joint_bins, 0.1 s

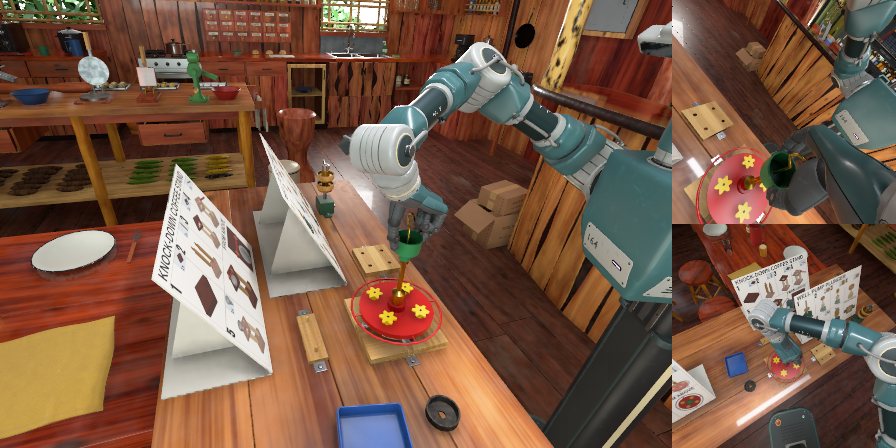R joints 120 2 -119 72 -39 112 20, 472 23 232, 0 0 -100, -79 -62 0, 46, tips 16 16 124, 24 77 126, 6 77 126, -10 43 56, -22 41 51. Torso joints 685. Base. Camera 587 576 593, 3 -85 -52, -100 -6 4

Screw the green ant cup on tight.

130 134 121 128 147 115 158 82 128 128 128 128 128 128 128 128 128 128 128 128 128 128 128 128 128 128 128
